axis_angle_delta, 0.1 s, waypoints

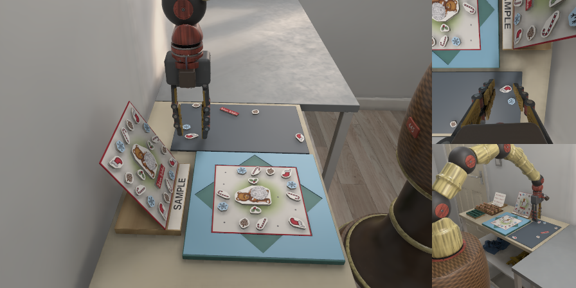R 759 94 49, -1 1 -100, 100 8 -1, 45. Camera 655 709 495, 6 -78 -63, -100 -8 0

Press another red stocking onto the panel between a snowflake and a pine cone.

position: 0.5 -1.0 -0.2; rotation: -0.07 -0.99 0.09 0.4
